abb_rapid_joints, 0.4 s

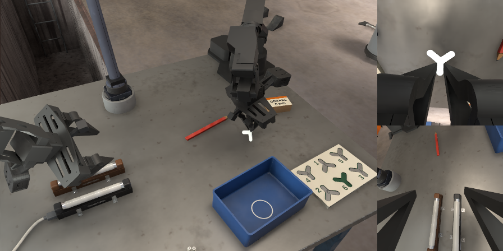R joints 32 4 109 50 66 106, 313 -142 168, -24 68 -70, 96 4 -29, 66. L joints 45 16 102 -12 73 137, 348 239 63, 1 27 -96, -100 5 0, 9. Camera 740 -198 598, -62 38 -69, 52 85 0
T_ROB_R: MoveAbsJ [32.3,3.8,108.5,50.2,65.7,105.8], vmax, fine, tool0;
T_ROB_R: g_MoveTo 66.0;
T_ROB_L: MoveAbsJ [45.2,16.0,102.2,-12.2,73.0,137.3], vmax, fine, tool0;
T_ROB_L: g_MoveTo 8.8;

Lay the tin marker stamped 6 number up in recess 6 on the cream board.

T_ROB_L: MoveAbsJ [50.2,25.0,95.0,-24.8,89.8,143.9], vmax, fine, tool0;
T_ROB_L: g_MoveTo 5.2;
